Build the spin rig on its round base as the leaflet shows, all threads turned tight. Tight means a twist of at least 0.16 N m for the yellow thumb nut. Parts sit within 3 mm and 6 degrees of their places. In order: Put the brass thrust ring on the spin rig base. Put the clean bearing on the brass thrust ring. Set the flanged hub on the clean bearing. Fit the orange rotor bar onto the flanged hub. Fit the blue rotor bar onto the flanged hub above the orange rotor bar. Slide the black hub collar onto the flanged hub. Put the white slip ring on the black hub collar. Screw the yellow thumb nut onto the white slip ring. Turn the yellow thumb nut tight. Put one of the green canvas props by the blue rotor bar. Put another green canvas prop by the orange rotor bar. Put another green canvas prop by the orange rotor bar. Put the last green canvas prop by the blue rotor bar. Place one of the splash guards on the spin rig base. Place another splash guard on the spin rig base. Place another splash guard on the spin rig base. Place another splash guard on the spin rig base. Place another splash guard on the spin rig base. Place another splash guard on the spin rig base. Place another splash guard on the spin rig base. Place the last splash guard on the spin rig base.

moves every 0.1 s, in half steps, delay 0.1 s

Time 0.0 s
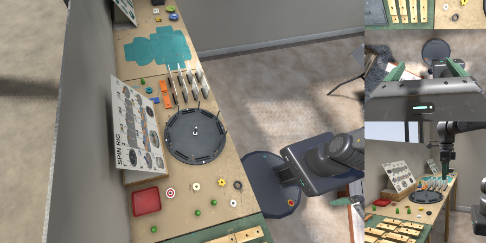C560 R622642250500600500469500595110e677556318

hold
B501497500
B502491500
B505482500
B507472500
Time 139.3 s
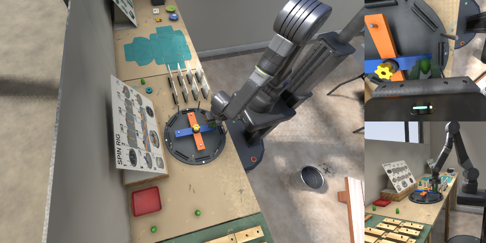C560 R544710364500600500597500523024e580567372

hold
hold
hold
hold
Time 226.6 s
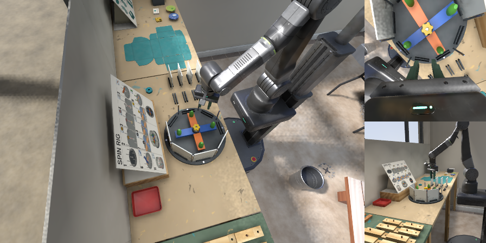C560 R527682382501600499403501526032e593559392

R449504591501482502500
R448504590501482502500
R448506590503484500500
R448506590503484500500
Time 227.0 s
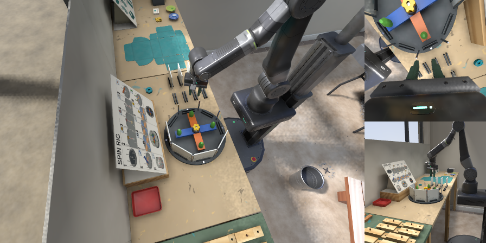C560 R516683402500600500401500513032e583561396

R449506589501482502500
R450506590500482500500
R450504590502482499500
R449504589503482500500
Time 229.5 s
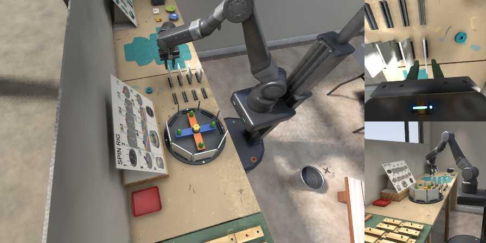C560 R484692455500600500403500477032e551580419

R503498498
hold
R502500499
R502512499
R502526499
R502532499
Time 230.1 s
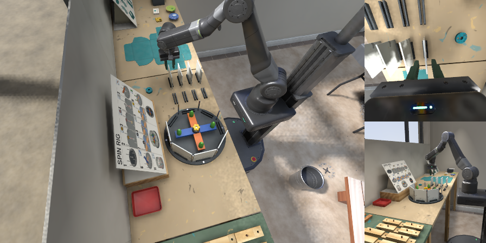C560 R484695455500600500403500477032e550581420

R500532497
R503532498
R503530498
R502522499
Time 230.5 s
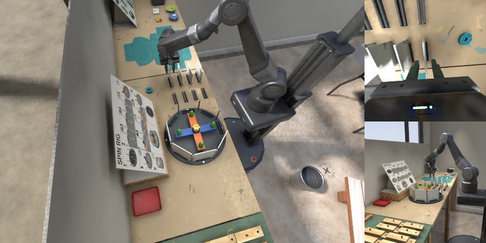C560 R484702455500600500403500477032e546584421

R502514499
hold
hold
R503498498500500500468
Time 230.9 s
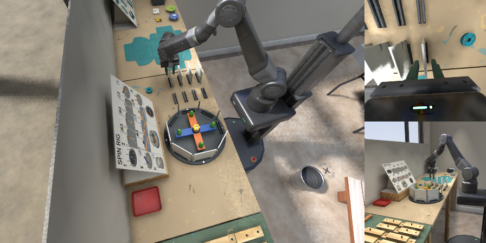C560 R484705455500600500403500477032e545585421

hold
R502498499
hold
hold
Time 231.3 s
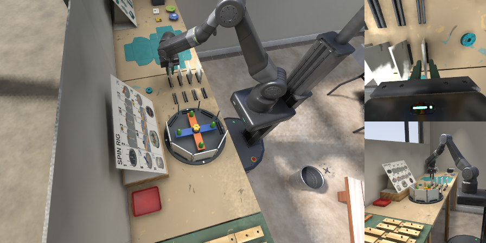C560 R484705454500600500403500477004e545585421

hold
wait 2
R503478500
R504456499
R508432491
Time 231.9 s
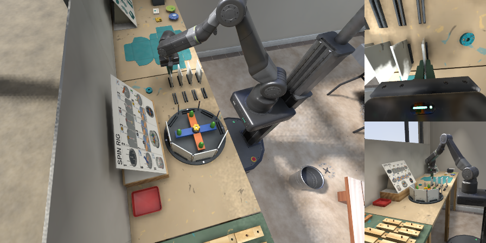C560 R484701455500600500403500477004e547583420

R516416481
R531412464
R546420448
R556434435
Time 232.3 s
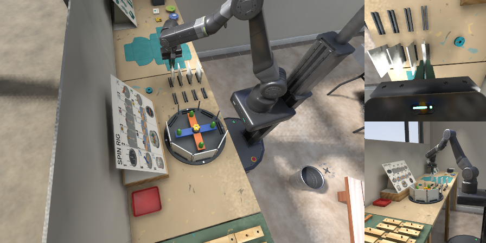C560 R490683447500600500403500477004e560573414

R562448426
R564460422
R567468419
R569474418
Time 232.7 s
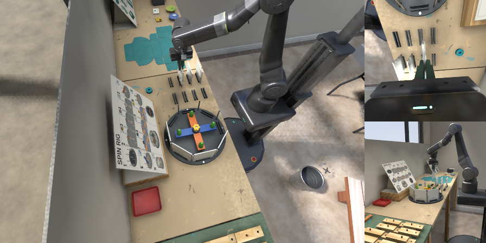C560 R504673430500600500403500477004e577563406

R570478417
R570482417
R570486417
R570490417
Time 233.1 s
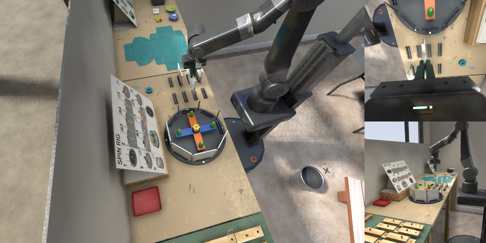C560 R520669412500600501403500477004e595558400

R570492417
R570492417
R569494415
R569496415
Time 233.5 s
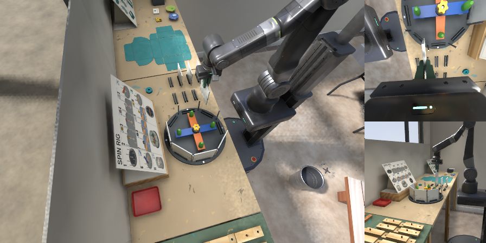C560 R535668394500600501403500477004e611556400

R569500415
R569504415
R567508419
R557516429
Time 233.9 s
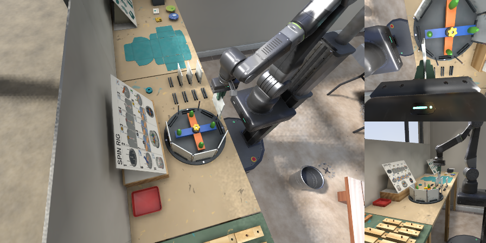C560 R551669376500600501403500477004e620556404

R547522442
R529526463
R514526479
R506518491
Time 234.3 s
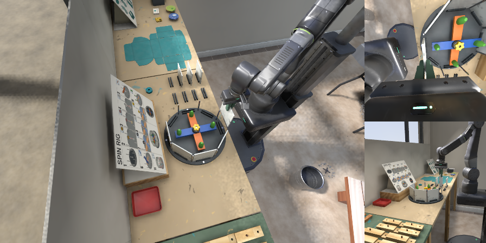C560 R558674367500600500403500477004e619556403

R500506497500500500500
hold
hold
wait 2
R498500501
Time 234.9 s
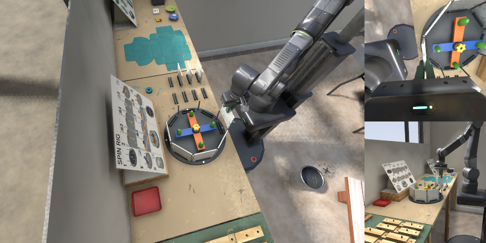C560 R558675367500600500403500477004e618556403

hold
R498500501
hold
hold
R500500500
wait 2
R501504502
R501508502
R500514500
